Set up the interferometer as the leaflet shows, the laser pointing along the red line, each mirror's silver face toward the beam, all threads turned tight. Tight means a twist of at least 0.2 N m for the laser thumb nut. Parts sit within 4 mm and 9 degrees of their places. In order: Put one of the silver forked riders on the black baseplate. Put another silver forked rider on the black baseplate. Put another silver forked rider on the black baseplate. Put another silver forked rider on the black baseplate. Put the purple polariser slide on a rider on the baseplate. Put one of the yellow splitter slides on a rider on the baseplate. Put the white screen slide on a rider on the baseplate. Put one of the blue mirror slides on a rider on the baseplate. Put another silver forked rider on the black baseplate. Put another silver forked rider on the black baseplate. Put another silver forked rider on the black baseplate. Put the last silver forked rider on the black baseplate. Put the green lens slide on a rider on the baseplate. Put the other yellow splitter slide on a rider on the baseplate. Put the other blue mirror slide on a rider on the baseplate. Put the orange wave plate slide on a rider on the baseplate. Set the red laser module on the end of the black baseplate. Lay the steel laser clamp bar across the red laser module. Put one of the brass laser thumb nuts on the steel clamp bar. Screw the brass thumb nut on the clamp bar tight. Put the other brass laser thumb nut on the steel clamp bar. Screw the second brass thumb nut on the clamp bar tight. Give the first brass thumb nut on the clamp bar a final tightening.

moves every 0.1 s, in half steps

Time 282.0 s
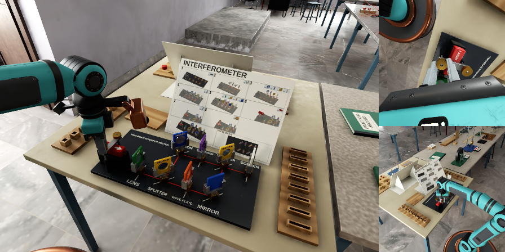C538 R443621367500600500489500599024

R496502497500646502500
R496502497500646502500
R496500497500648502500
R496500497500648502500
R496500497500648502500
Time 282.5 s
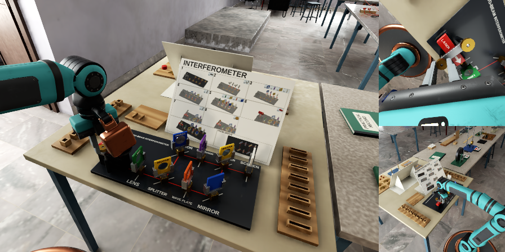C538 R442621367500600500580500560024

R496500497502646502500
R496500497502646500500
R496500497502646502500
R498500498500622502500
R498500498500578502500
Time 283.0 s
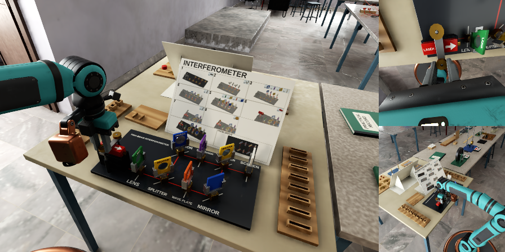C538 R442621367501600500594500467024

hold
hold
hold
hold
R498500498500484500511
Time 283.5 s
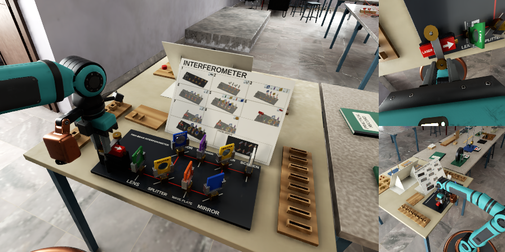C538 R442621367500600500591500459025

R498500498500464500500
R498500498500426500500
R498498500500392500500
R498498500500368500500
R498498500500358500500
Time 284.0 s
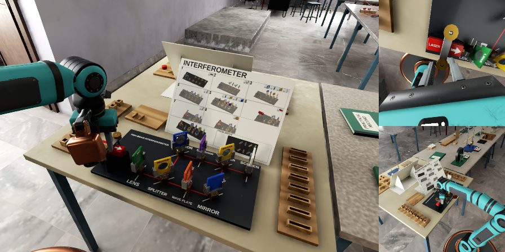C538 R442621367500600500598500521035

R498498498500356500500
R498498498500354498500
R498498498500354498500
R498498498500354498500
R498498498500356498500
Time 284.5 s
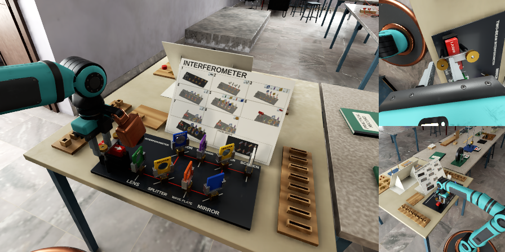C538 R442621367500600500532500595035

R500498500500356498500
R500498500500356500500
R500496498500354500500
R498498498500354500500
R498496498500354500500
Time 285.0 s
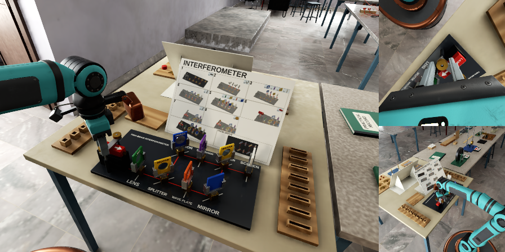C538 R442621367500600500435500576035

R498498498500354500500
R500498500500356500500
R498498498502356500500
R498498498502356500500
R498498498500354500500
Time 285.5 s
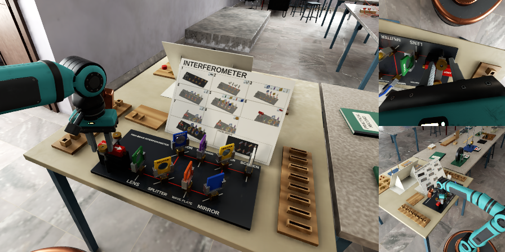C538 R442621367500600500401500484035

R500498500500354500500
R500498500500354500500
R500498498500356500500
R498498498500356500500
R498498498500354500500
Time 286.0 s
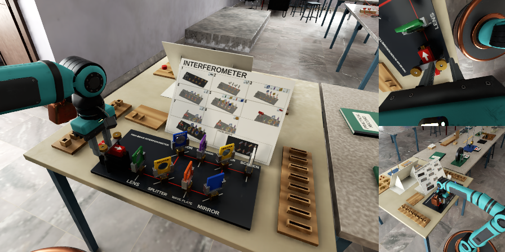C538 R442621367500600500463500407035

R498498500498354500500
R498498500498354500500
R498498498498356498500
R498498498500362500500
R498498498500400500500
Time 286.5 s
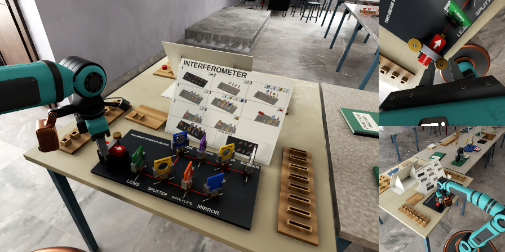C538 R442621367500600500560500420035

hold
hold
hold
hold
hold
R500498498500516500465
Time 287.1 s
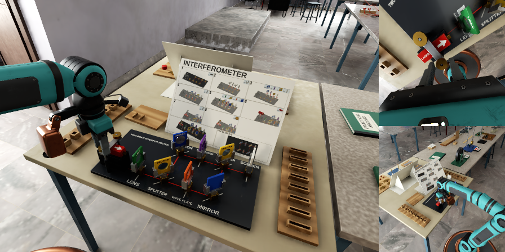C538 R442621367500600500571500430035

R500498498500536500500
R500498498500574500500
R500498498500608500500
R500498498500632500500
R500498498500644500500
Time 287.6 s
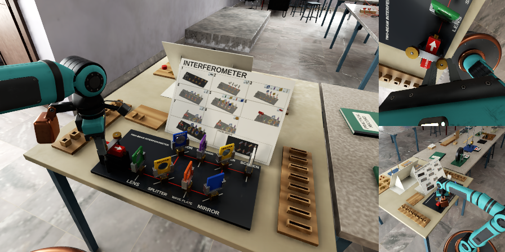C538 R442621367500600500517500401026

R500498498500646500500
R500498498500646500500
R501498496500646500500
R501498496500646500500
R501498496500648500500
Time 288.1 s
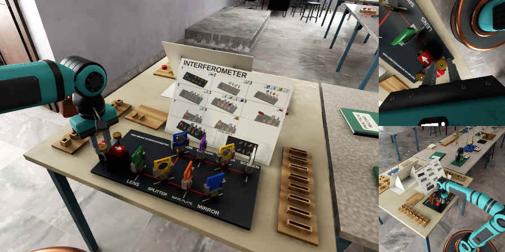C538 R442621367500600500424500435026

R499498496500648500500
R499498494500646500500
R499498494500646500500
R499498494500646500500
R497498493500648500500
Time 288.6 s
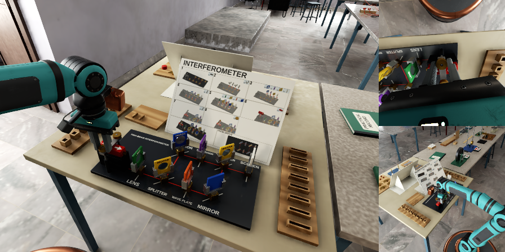C538 R442621367500600500405500532026

R497498493500646500500
R497498495500646500500
R497498495500646502500
R497498495500646502500
R497498495500646502500
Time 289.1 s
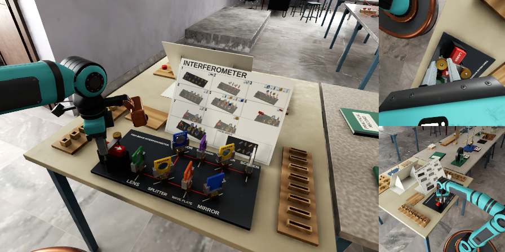C538 R443621367501600500479500598026

R495498495500646502500
R495498497500648502500
R495498497500648502500
R496498497502648502500
R496498497502646502500
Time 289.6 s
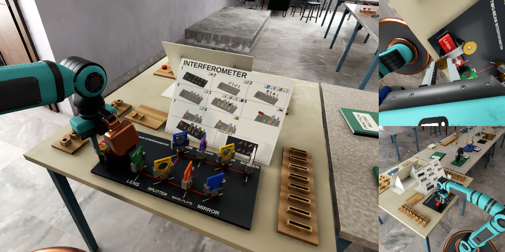C538 R443621367500600500574500568026

R496498497502646502500
R496498499500646502500
R496498499500646502500
R496498499500638502500
R498498500500600502500
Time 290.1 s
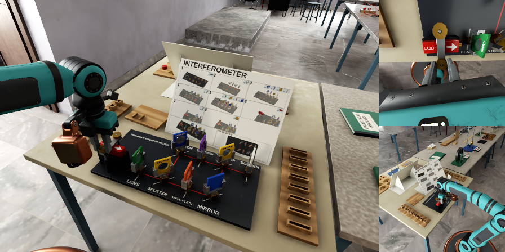C538 R442621367501600500596499473026

R498498500500556502500
hold
hold
hold
hold
R498498500502484500510
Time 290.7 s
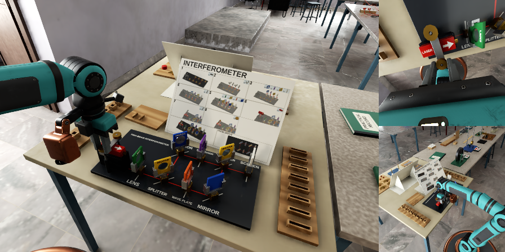C538 R442621367500600499591500459026

R498498500502464500509
R498498498502424500500
R498498498500392500500
R498498498500368500500
R498498498500358498500
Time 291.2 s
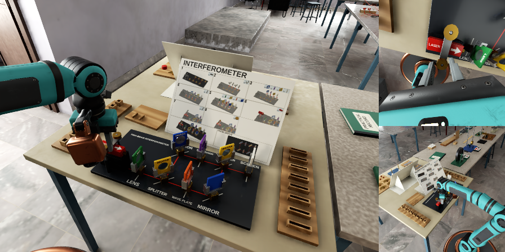C538 R442621367500600500598500520035

R498498498500354498500
R498498498500354498500
R498498500500354498500
R500498500500354498500
R498498498500354498500
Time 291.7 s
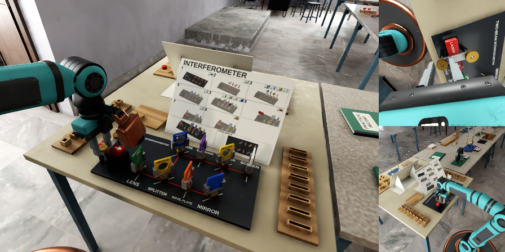C538 R442621367500600500532500595035

R498498498500356498500
R498498498500356500500
R500498498500356500500
R500498498500354500500
R498498498500354500500
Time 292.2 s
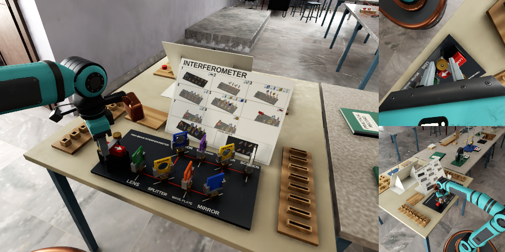C538 R442621367500600500435500576035

R498498498500354500500
R498498500500356500500
R500498500502356500500
R500498500502356500500
R498498498500354500500
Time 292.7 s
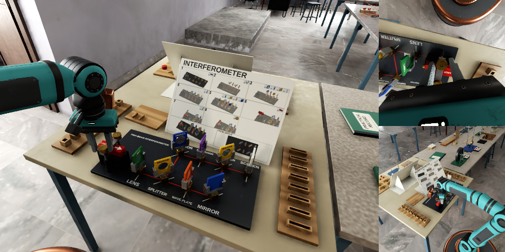C538 R442621367500600500401500484035

R498498498500354500500
R498498498500354500500
R500498498500354500500
R500498498500356500500
R500498500500356500500
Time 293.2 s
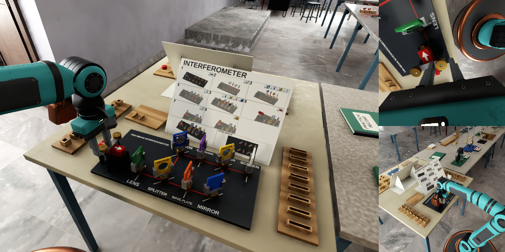C538 R442621367500600500464500407035

R498498500500356500500
R498498500500354500500
R498498498500354498500
R498498498498362498500
R500498498498400498500
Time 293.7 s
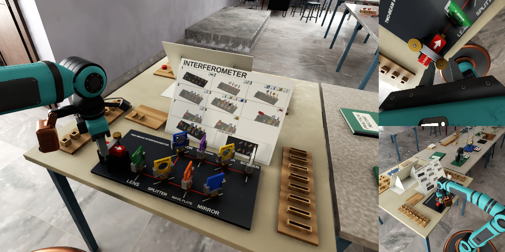C538 R442621367500600500560500420035

hold
hold
R498498500500496500500
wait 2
R498498498
R498498498500510500465
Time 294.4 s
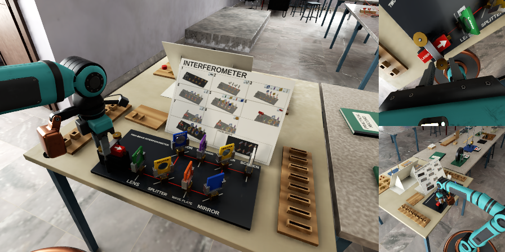C538 R442621367500600500571500430035

R498498498500524500500
R498498498500554500500
R500498498500590500500
R500498498500622500500
R500498498500640500500
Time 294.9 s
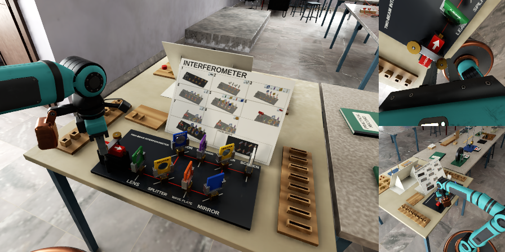C538 R442621367500600500536500407024

R500498498502646500500
R500498498502646500500
R501498496502646500500
R501498496502646500500
R499498496502646500500
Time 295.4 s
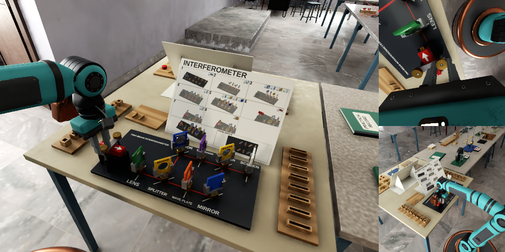C538 R442621367500600500438500421024

R499498496500646500500
R499498496500646500500
R499498496500646500500
R499498496500646500500
R499498496500646500500
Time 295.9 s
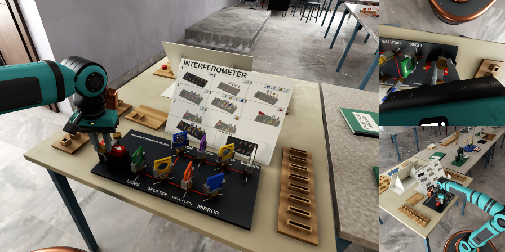C538 R442621367500600500401500513024

R497498495500646500500
R497498495500646500500
R497498495500646500500
R497498495500646502500
R497498495500646502500
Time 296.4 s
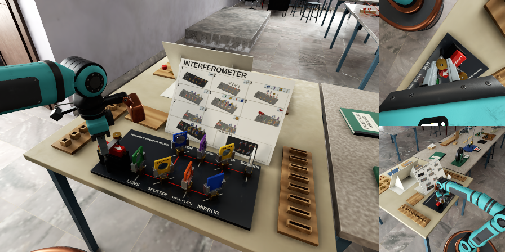C538 R443621367500600500460500592024

R497498495500646502500
R496498497500646502500
R496498497500646502500
R496498497500646502500
R496498497502646502500
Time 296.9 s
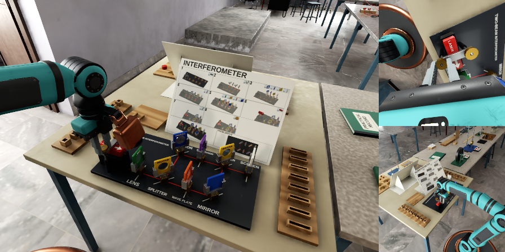C538 R443621367500600500558500581024

R496498497502646502500
R496498497502646502500
R496498499500646502500
R496498499500646502500
R498498500500620502500
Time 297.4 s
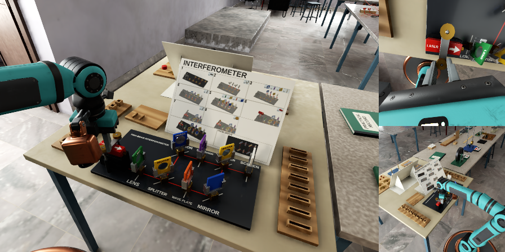C538 R442621367500600500600500491024

R498498500500576502500
hold
hold
hold
hold
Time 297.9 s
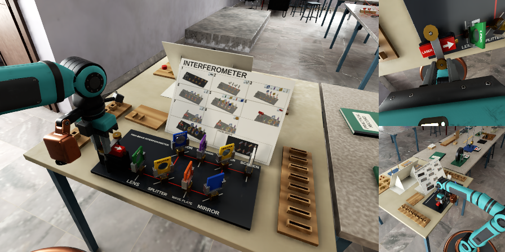C538 R442622367500600500591500459024

R498498498502484500511
R498498498500464500500
R498498498500426500500
R498498500500392500500
R498498500500368500500
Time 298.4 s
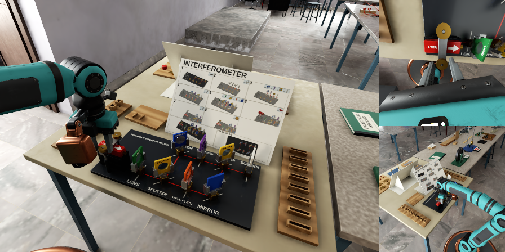C538 R442622367500600500600500501035

R498498500500358500500
R498498498500356498500
R498498498500354498500
R498498498500354498500
R498498498500354500500
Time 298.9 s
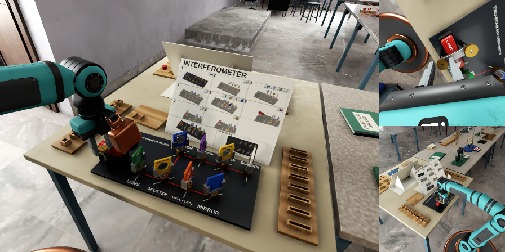C538 R442622367500600500551500586035

R500498498500354500500
R498498498500356500500
R498498498500356498500
R498498498500356498500
R498498498502354500500
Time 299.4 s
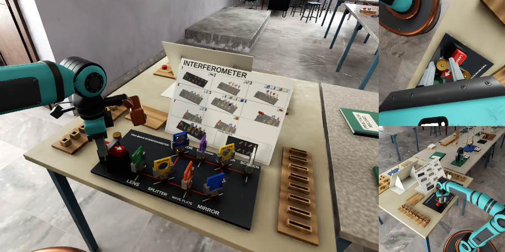C538 R442622367500600499453501588035

R500498500500354500500
R500498500500354500500
R500498500500354500500
R498498498500354500500
R498498498500356500500
